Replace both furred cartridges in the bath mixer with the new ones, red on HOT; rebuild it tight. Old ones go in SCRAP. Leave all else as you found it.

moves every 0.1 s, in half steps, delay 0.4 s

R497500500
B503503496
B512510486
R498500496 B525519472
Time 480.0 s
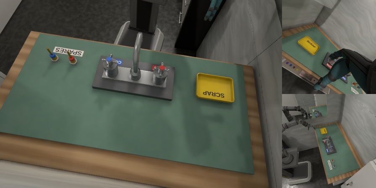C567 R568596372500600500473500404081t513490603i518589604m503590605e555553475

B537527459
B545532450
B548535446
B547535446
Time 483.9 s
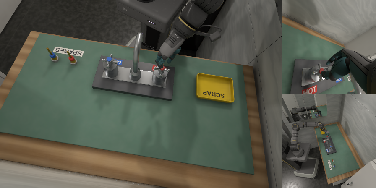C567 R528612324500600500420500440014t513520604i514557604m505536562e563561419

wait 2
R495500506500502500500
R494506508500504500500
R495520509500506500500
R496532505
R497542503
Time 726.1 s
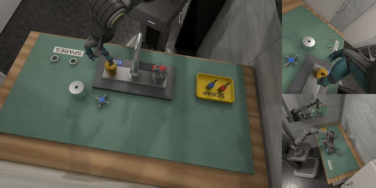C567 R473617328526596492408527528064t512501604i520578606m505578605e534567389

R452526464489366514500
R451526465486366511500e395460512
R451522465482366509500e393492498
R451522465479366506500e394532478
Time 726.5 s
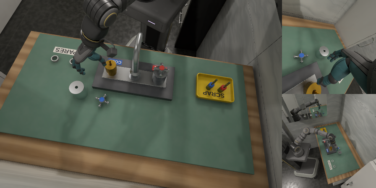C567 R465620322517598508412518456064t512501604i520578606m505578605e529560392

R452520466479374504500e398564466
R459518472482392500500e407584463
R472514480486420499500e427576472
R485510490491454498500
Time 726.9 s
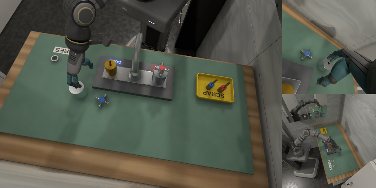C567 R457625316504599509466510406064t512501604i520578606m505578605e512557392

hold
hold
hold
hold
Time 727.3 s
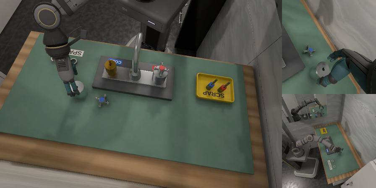C567 R451628312499600501523501403064t512501604i520578606m505578605e500569387

R500516500e503512493
R500532500e506520489
R500544500e506528487
R500546500
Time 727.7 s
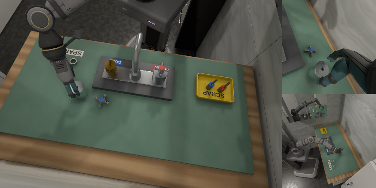C567 R450628311500600500528500404064t512501604i520578606m505578605e499570386

R500538500
R500528500
R500516500
hold
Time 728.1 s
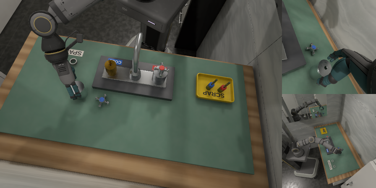C567 R450634311500600500527500404064t512501604i520578606m505578605e500574385

hold
hold
R499498502500498500500t500504500i500498500m500497500
Rt500510500i500493500m500491500
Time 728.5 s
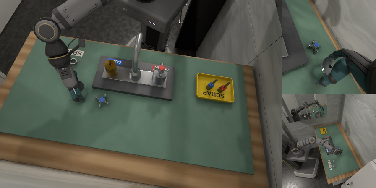C567 R451638311500600500527500404064t512501604i520578606m505578605e500575384

Rt500514500i500489500m500488500
Rt500513500i500489500m500488500
Rt500499500i500489500m500499500
Rt501505500i500501500m500498500
Rt501512499i499500500m500497499
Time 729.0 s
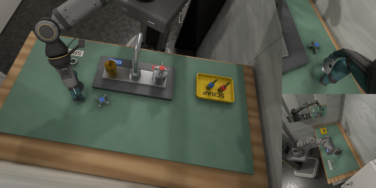C567 R451638311500600500528500404050t512509604i520572606m505570605e499575384

R499498502t501518498i499499499m500495498
R499488502t501515499i499496500m500494499
R505474504t500514498i500493499m500491498
R519442515500498500500
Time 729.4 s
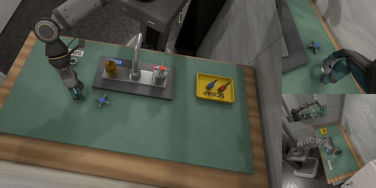C567 R451638311500600500528500404048t513509604i520569606m505569605e499575384

R538414529500494500500
R565384550500488500500m500491499
R589372568500484500500
R610380584501482498500
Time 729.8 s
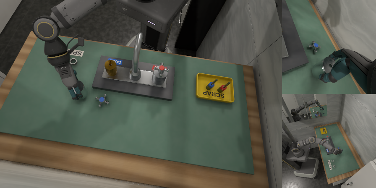C567 R451634312500600500528500404046t513511604i520570605m505570605e501573385

R617402590501480498500
R605442580501482498500
R583478565501484498500
R550500540
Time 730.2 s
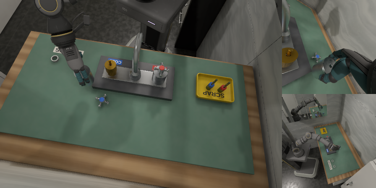C567 R464615321499600499535500406046t512510604i520569605m505569605e514557392

R525504520
hold
hold
hold
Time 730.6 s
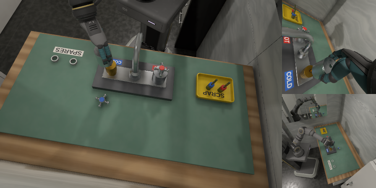C567 R479609332500600499543500410046t512510604i520569605m505569605e524547403

R499522502
R499546502
R497570500
R497578500
R497570500
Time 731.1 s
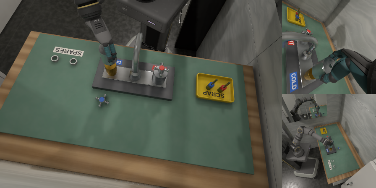C567 R480609333500600500544500410046t512510604i520569605m505569605e525546404

R499558502
R499548502
R499544502
R499538502
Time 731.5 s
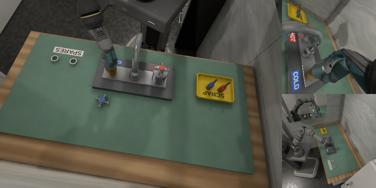C567 R480620333500600500544500410046t512510604i520569605m505569605e524549400

R499530502
R499518502
hold
hold
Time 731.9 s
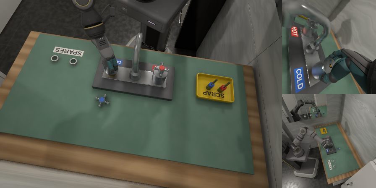C567 R480628333500600500544500410046t512510604i520569605m505569605e524552397

hold
Rt501507499i499497500m500496499
R498500499500498500500t500500501i500500501m500499500
Rt500499500i500501500m500501500
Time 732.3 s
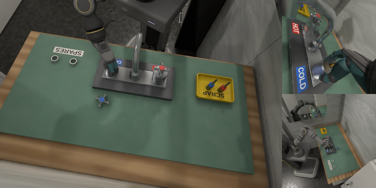C567 R480631333500600500544500410046t512510604i520569605m505569605e524553397

R498498499t500499500i500502500m500502500
R499484502t500499500i500503500m500503500
R499464502500502500500t500498500i500503500m500503500
R499438502t500493500i500507500m500507500
R498420496i500505500m500505500
R494424482
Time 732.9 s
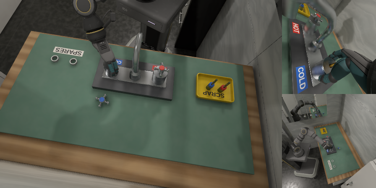C567 R480631333500600500545500411051t512508604i520571605m505571605e524553397

R489442460500502500500
R480488427
R472530398500504500500
R468568381498504499500
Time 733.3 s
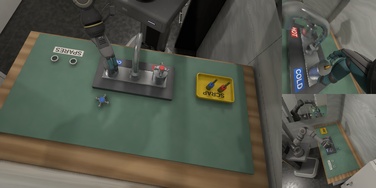C567 R480622333500600500544500410063t512502605i520577606m505577605e524549400

R469586379498506499500
R474580399
R479564424498504499500
R487538456
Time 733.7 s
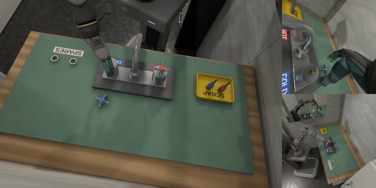C567 R477619321499600501543501410064t512501604i520577606m505577605e519558392

hold
R498506493
hold
hold
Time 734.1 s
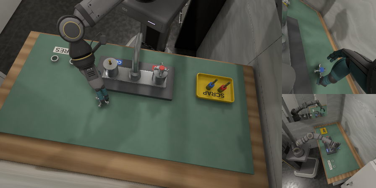C567 R473632305500600501541501409064t512501604i520577606m505577605e510572384

hold
Ri499501500
Rt500497500i497504500m499490499
Rt500493500i495508500m499473486
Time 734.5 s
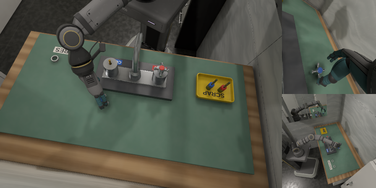C567 R472633303500600500541500409064t512501604i520577606m505577605e510573384

Rt500491499i494509498m500462467
Rt500492499i495507498m501472462
Rm501487476
hold
Rm500499495
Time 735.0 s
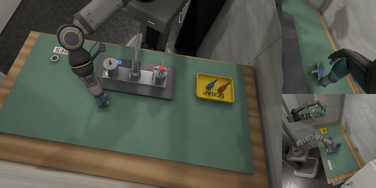C567 R472633303500600500541500409059t512493604i515586605m504543582e510573384

hold
hold
hold
hold
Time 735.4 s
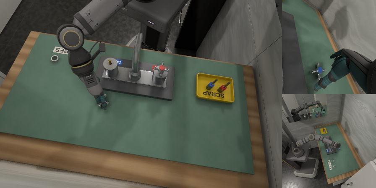C567 R472633303500600500540500409060t512490603i513589604m505537566e510573384

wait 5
Rt500508501i500491502
R499498502500498500500t500514501i500486502
Rt500515501i500485501
Rt500512500i500489500
Rt500512500i500490500
Rt500504500i500497500m500500499
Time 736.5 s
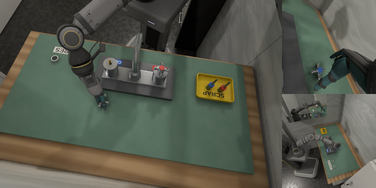C567 R472633303500600500541500409054t512494604i513584605m505536563e510573384

Rt501508500i501493500m500500498
Rt500503500i500497500m501500500
Ri500496500m501500500
Ri500499500m500500501
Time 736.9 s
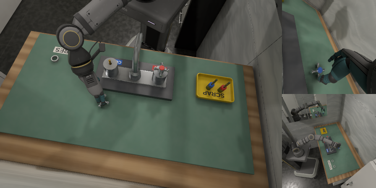C567 R472633303500600500541500409030t512510605i513569606m505536563e510573384

hold
hold
hold
hold
hold
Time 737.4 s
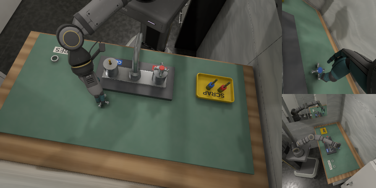C567 R472633303500600500541500409024t513514605i513564606m505536562e510573384

R500502500
R500518500500504500500
R500536500500506500500
R499550502500506500500
R499554502
R499546502
R499534502
hold
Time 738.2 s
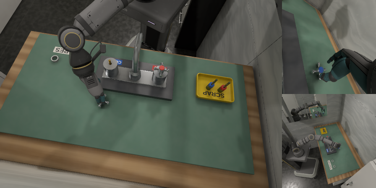C567 R473637303500600500539500408024t513514605i513564606m505536562e510574383

R499508502
hold
hold
hold
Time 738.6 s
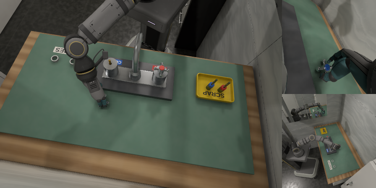C567 R473644303500600500539500408024t513514605i513564606m505536562e510577382

Rt500503500i499497500
Rt500505500i499495500
R498498499500498500500t500505500i500494500
Rt500505500i500494500
Rt500505500i500494500
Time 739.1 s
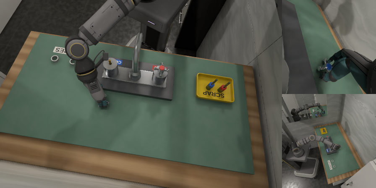C567 R473645303500600500539500408023t513514605i513564606m505536562e510577382

R499498502t500505500i500494500
Rt500505500i500493500
Rt500505500
Rt500502499i501496499
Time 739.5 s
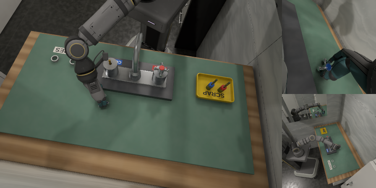C567 R473644303500600500539500408014t513520605i513557606m505536562e510577382

Rt501508498i502491497m500500498
Rt501513496i502487495m500500497
Rt501515496i502486495
R499492502t501516495m500500497
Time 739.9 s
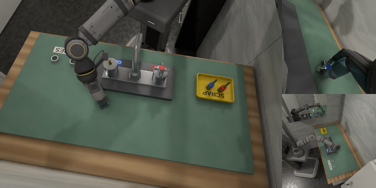C567 R473644303500600500539500408010t513523605i513553606m505536562e510577382

R499480504
R503456515500498500500t501515496m500500497
R508430532500494500500i502486495
R514400553498488499500
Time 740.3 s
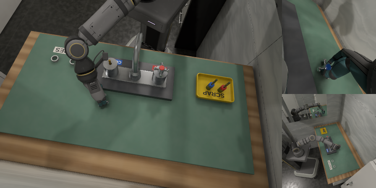C567 R473644303500600500539500408008t513523604i513552605m505537559e510577382

R517382571500484500500m500500497
R518382579501480498500e528408551
R518394582501480498500e524416553
R520422586501478498500t502514496m500501498
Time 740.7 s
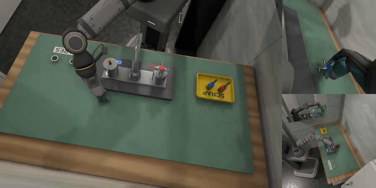C567 R474635307500600500542500409008t513523605i513552605m505537557e513570384

R522452590501478498500
R520480586501480498500
R516498572501482498500
R509504546
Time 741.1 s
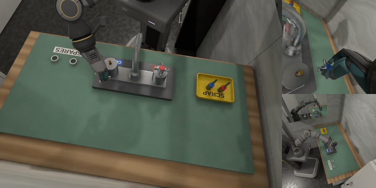C567 R477618320500600499551500414008t513523605i513552605m505537554e517556393

hold
R501500508
R500500503
hold
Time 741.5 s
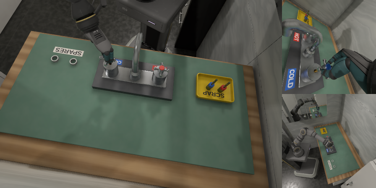C567 R480615332500600499560499420009t513523605i513552605m505538553e520550399

hold
R498502499
R500506497
R498514499
R498520499
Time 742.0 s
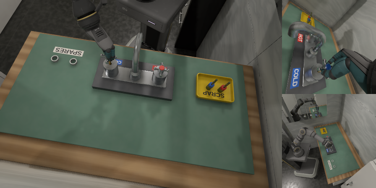C567 R480616333500600500560500420009t513523605i513552605m505538553e521549399

R497526500
R497528500
R499526502
R499522502
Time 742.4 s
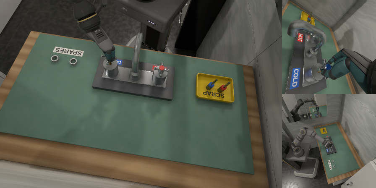C567 R480618333500600500561500420009t513523605i513552605m505538553e520550398

R499514502
hold
hold
R500504500500498500500t501511497i502490497
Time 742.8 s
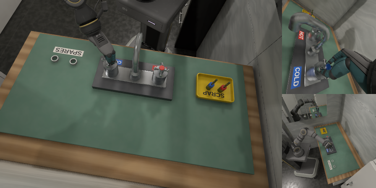C567 R480622333500600500561500420009t513523605i513552605m505538553e520551397

Rt500504499i500496499
Rt500499500i500501500
Rt500499500i500501500
Rt500498500i500502500
R497496500t500498500i500502500
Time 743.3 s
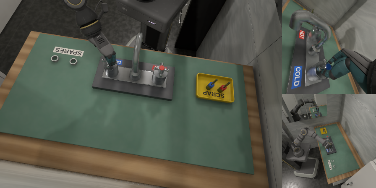C567 R480623333500600500561500421009t513523605i513552605m505538553e520552397

R497474500t500495500i500507500m500500501
R496450502t500490500i500511500m500500503
R485424503500502500500t500486500i500515500m500500505
R472410506t500483500i500517500m500500505
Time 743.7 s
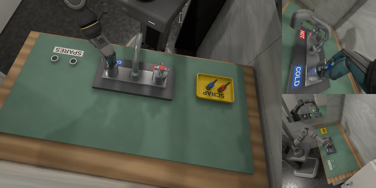C567 R480623333500600500561500421013t513521605i513555606m505538553e520552397

R459416506t500482500i500518500m500500505
R457434506500500500500t500482498i500517498m500499504
R467460506i500512498m500499503
Rm500499502
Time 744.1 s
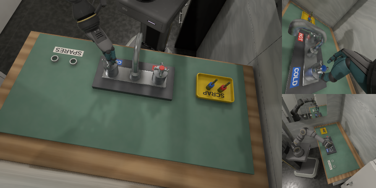C567 R478613333500600500561500420034t513507605i513570606m505538557e520549399

R493492502
hold
hold
hold
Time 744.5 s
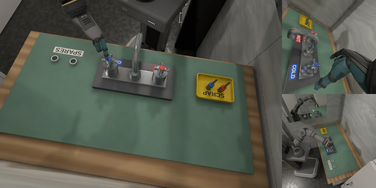C567 R473605334500600500561500420060t513490603i513589604m505536562e516549399

hold
hold
hold
hold
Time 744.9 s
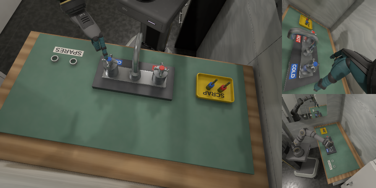C567 R473604334500600500561500420061t513489603i513589604m505536562e516549399

hold
hold
hold
hold
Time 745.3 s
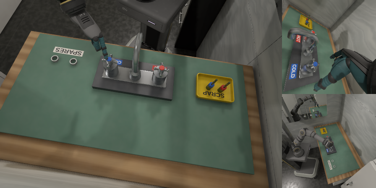C567 R473604334500600500561500420061t513489603i513589604m505536562e516549399

done
